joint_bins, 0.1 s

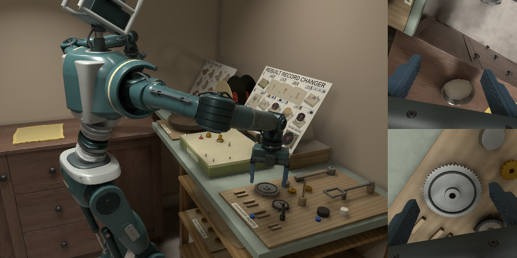R joints 105 85 -123 99 -92 72 -24, 376 -491 51, 0 0 -100, 61 -79 0, 93. L joints 146 81 -125 129 -71 101 -43, 308 330 252, 0 0 -100, -100 1 0, 80. Torso joints 445. Base. Camera -397 -1093 583, 57 75 -35, 80 -60 1

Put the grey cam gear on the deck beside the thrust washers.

126 127 127 127 128 125 128 215 128 128 128 128 128 128 128 185 128 128 128 128
